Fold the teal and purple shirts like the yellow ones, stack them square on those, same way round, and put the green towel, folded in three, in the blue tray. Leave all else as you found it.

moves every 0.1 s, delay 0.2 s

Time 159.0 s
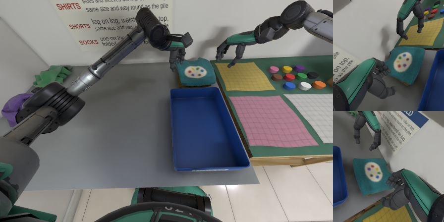C555 R561571364491599509433487573042t515518624i521575625m504575625r487576622l472578609e605532264 L507571361507599511445513418043t515482624i521425626m504424625r487424622l472422609e422556295 E509543

R500497502501500500500
hold
L500500500
hold
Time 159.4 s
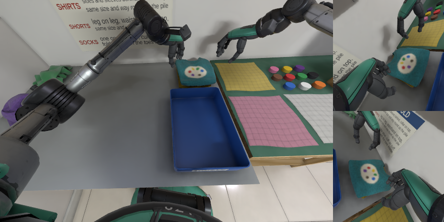C555 R561569367491599510433486573042t515518624i521575625m504575625r487576622l472578609e605532265 L506569363507599511445514418043t515482624i521425626m504424625r487424622l472422609e423555295 E509543

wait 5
R502502503499503501500t500494500i500506500m500506500r500506500l500506500 L498502503500498498500t500506500i500494500m500495500r500494500l500494500
R505505507498506503500t500491500i500509500m500509500r500509500l501507500 L496505507499495496500t500509500i500491500m500491500r500491500l501494500
R508508513497509505500 L492508512497491494500l501495500
R510509517496511507500l500504500 L490509515497489493500m500496500l500496500
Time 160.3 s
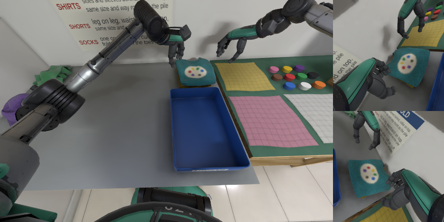C555 R562570367490599510435486575047t515516624i521578625m504578625r487579622l472581610e604532265 L506570364509599511446514417048t515484624i521422626m504422625r487421622l472419610e422556295 E509543

R511510518496512508500 L489511516497487492500
R512511518496512508500m500501501 L489511516497487491500
R511512517496513508500 L490511516497487491500l500499500
R509512517495513508500 L491512516496488492500e500504497
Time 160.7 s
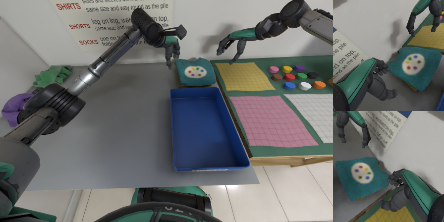C555 R566574374481598507449485585059t515510624i521584625m504584625r487585622l472587609e600534269 L503574369517598509461515409060t515491624i521416626m504416625r487416622l473414609e422559293 E509543

R505514516496513508500 L494514515497488492500e501504497
R503516515497512507500 L496516514497488491500
R500520514497512507500 L500520513498488491500
R499522513497512508500 L502522513499488492500
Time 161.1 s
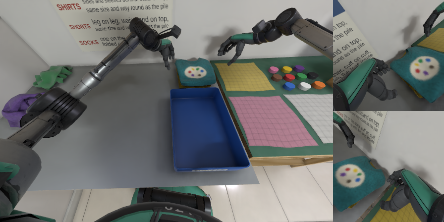C555 R568579380471596504467486593060t515509624i521584625m504585626r487585622l472587610e594537273 L500579376527596508479514403060t515491624i521416626m504416625r487416622l473413609e422562292 E509543

R497525512498512508500 L504525513499488492500
R498525512498512508500 L505525512499488492500
R498521510498510507500 L504521510499490493500
R498514507499507505500 L503515506500493495500
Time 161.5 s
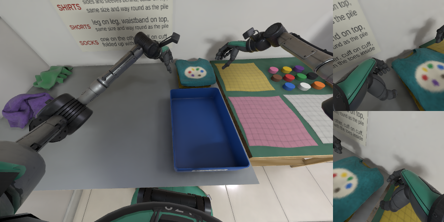C555 R568589386462592506484487598060t515509624i521584625m504585626r487585622l472587610e588542276 L501589381537592511497513401060t515491624i521416626m504416625r487416622l473413609e426567291 E509543

R499507504 L501507503500496497500
L501502501
R500500500500500500500
hold
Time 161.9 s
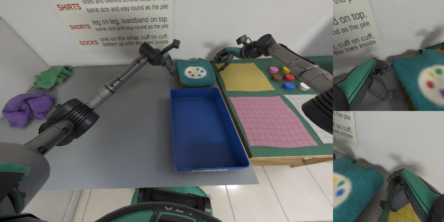C555 R567594388457590508493488599060t515509624i521584625m504585626r487585622l472587610e584544278 L502594384542590514507512401060t515491624i521416626m504416625r487416622l473413609e428569290 E509543

hold
hold
R498500499 L501499499
R495501498499500500500 L502499499
R492502497498500500500 L504499499
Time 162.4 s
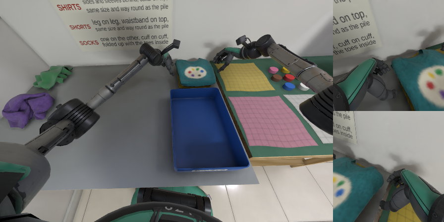C555 R567594388457590508493488599060t515509624i521584625m504585626r487585622l472587610e584544278 L502594384542590514507512401060t515491624i521416626m504416625r487416622l473413609e428569290 E509543

R490502496497500500500 L505499499
R489502497497500500500 L506499499
R488501497497500499500 L507499499
R487500498e501495501 L507499499
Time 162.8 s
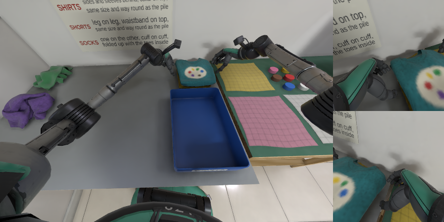C555 R564595387457590505493491599060t515509624i521584625m504585626r487585622l472587610e585544277 L504594384542590514507512401060t515491624i521416626m504416625r487416622l473413609e430569290 E509543

R488498498499500500500 L507499499
R488497499 L506499500
R488498499 L506500500
R489499499 L505500500
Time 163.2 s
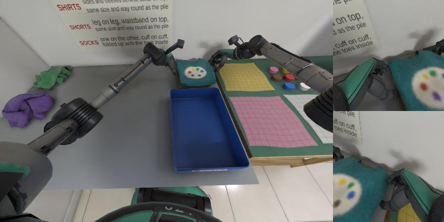C555 R559595387458591503493493600060t515509624i521584625m504585626r487585622l472587610e585543277 L507594383542590514507512401060t515491624i521416626m504416625r487416622l473413609e432569291 E509543

R492499499 L504500500
L503500500
Rt504500501
Rt506500501 Lt503500500
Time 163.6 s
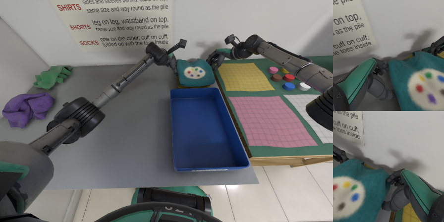C555 R556594386458591503493493600060t511510624i521584625m504585626r487585622l472587610e585542278 L508593384541590514507512401060t513491624i521416626m504416625r487416622l473413609e433568291 E509543

Rt507499501
Lt504500500
R501500500t507499500m500499499 L498500500
R507500500t508500500i501500500 L493499499t505500501
R514499500502500500500 L488497498
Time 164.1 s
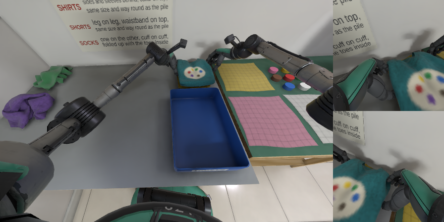C555 R556594386458591503493493599060t514509625i521584625m504584625r487585622l472587610e585542277 L508593384541590514506512401060t514491624i521416626m504416625r487416622l473413609e433568291 E509543

R520496499503499499500t502500500m500501500 L485495497500501501500t501500500
R519490497503497498500t497500500 L486491495501503503500t498500500
R513483495503495496500t496500500i499500500 L490484493501506505500
R508476493503493495500t496500500 L494477491501507506500t498500500e488488505
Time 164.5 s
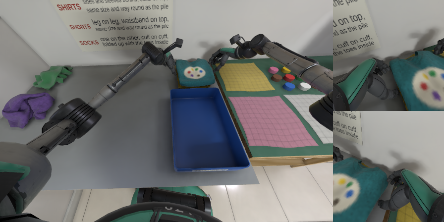C555 R562593386459591505491490599060t519509625i522584625m504584625r487585622l472587610e588542276 L503592382540591513505513401060t517491625i521416626m504416625r487416622l473413609e428568290 E509543

R506470492504492494500 L496471490501508506500
R505470492503492495500 L497473491501507505500
R504476493502494496500e509486495 L498478493500506504500
R502485495501496497500 L498487495500504503500
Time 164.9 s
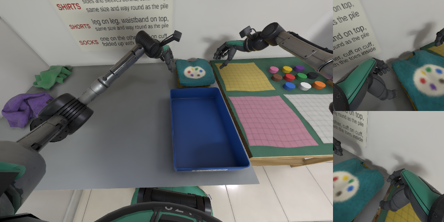C555 R565582383465593506480487597060t515509624i521584625m504585625r487585622l472587610e593538273 L501582379534593511494514401060t515491625i521416626m504416625r487416622l473413609e424564292 E509543

hold
L500499499
hold
hold
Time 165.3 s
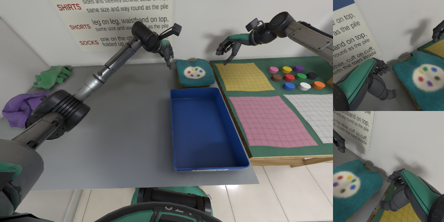C555 R566578382467594505476486596060t515509624i521584625m504585625r487585622l472587610e595535273 L501579378532594510490514402060t515491625i521416626m504416625r487416622l473413609e424562292 E509543

R497499495501497499500t500503500i500497500m500497500r500497500l500498500 L503499495500503502500t500498500i500502500m500503500r500503500l500502500
R494499489501495497500t500505500i500495500m500495500r500495500l500496500 L506499490500506504500t500492500i500504500m500505500r500505500l500504500
R489499482501491494500i500495500r500495500 L511499483500509507500t500496500m500505500l500504500
R486499476501489492500t500504500i500495500m500495500r500495500l500497500 L514499478501511508500t500496500i500505500m500505500r500505500l500504500
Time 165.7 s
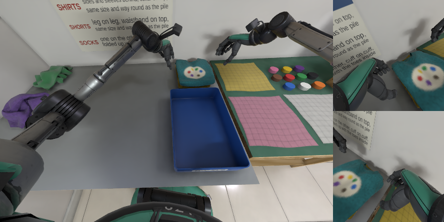C555 R565578380469595505472486595056t515511625i521582625m504582625r487582622l472584610e596535272 L502579376530595509486514402056t515489625i521417626m504418625r487418622l473415610e424562292 E509543

R484499473502487491500t500504500i500495500m500495500r500495500l500497500 L516498476501513509500t500496500i500505500m500505500r500504500l500504500
R485500473502487491500t500504500l500497500 L515499476500513509500i500505500l500504500
R485499475502487491500t500502500i500499500m500500501l500497500 L515499477500513509500t500499500i500501500m500501500
R485500476501487491500t500509499i500495500m500498500 L515501477500513509500t500494499i500504499m500502500
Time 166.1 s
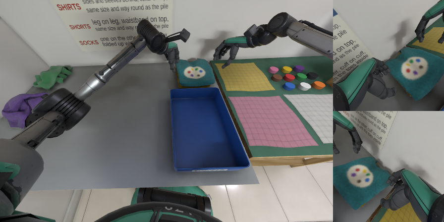C555 R560578370480598503456488589045t515516625i521576625m504576625r487576622l472580610e602534267 L507578367520598506468512406044t515483625i521423626m504424625r487423622l473420609e425561293 E509543

R485503476501489492500t500501500i500499500m500499500e509494491 L514503479501511508500t500499500i500501500m500500501
R486509475502490494500t500508499i500496499m500497499e510496490 L513508479501510507500m500500501
R488516477502491495500t500497500i500502500m500500501 L512515481502509506500m500499500
R490521480502492495500m500501500 L511521483502508505500
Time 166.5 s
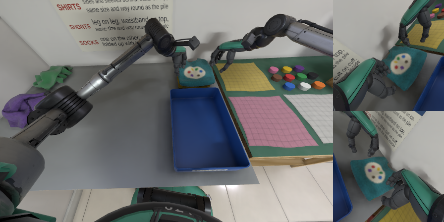C555 R554580360490599504441491580038t515521624i521573625m504575625r487576622l472579610e606533263 L512580358510599505453509412041t515481625i520425625m504425626r487423622l473421609e426560294 E509543

R493525487501494496500m500501500 L508525489501506504500
R496525494500496497500 L504525495499504503500
R498522499 L501522499
R499517500499499499500 L500517500
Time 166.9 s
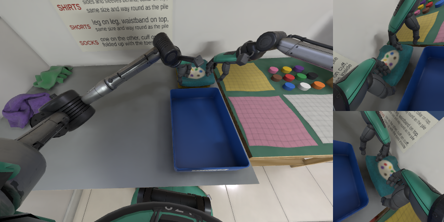C555 R551589355496600505434494575041t515519624i521575625m504575625r487576622l472578610e608536261 L516589353504600505445506417042t515482625i520425626m504424625r487424622l473422609e427563293 E509543

R500510500 L499510500
L499506500499500501500i501499500
Ri501502500m500501501 Lr500501499
hold
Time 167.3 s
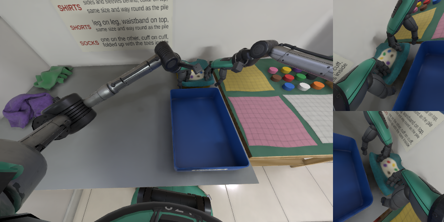C555 R551593356496600505433494574041t515518624i520574625m504575625r487576622l472578610e607537262 L516593354504600505444507417042t515482625i521425625m504424625r487424622l473422609e427565293 E509543

hold
R501503500 L499504500
R501502500i500502501 L499502501i500499500
Li500499500
R500502500i500502501m500501501
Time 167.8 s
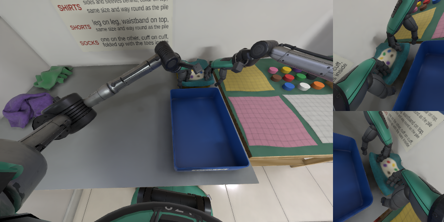C555 R551593355496600505433494574041t515518624i521575625m504575625r487576622l472578610e607537262 L516593354504600505444506417042t515482625i521425625m504425625r487424621l473422609e427565293 E509543

Lm500499501
Rm500501501
Li500498501
Rt500504500i500495500m500495500r500495500l500497500 Lt500494499i500504500m500505500r500504501l500504500
Lt500494500
Rt500504501i500494500m500494500r500495500l500497500 Li500505500m500505500r500505500
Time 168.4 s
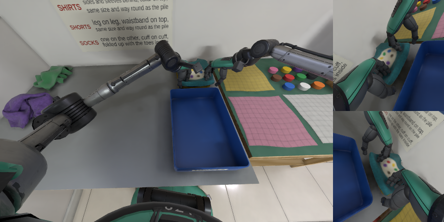C555 R551592355496600505433494574041t515518624i521575626m504575626r487576622l472578610e607537262 L516592354504600505444506417042t515482625i521425625m504425625r487424621l473422609e427564293 E509543

Rt500504501i500494500m500494500r500495500l500496500 L499503500t500496500i500505500m500505500r500506500l500504500
Rt500504500i500494500m500494500r500495500 Lt500496500i500505500m500505500r500506500
Rt500506499i500493499m500494499r500495500l500496500 Lt500495500i500506500m500505500r500505500l500504500
Rt500506499i500492499m500494499r500494500l500496500 Li500506500m500505500r500506500l500504500
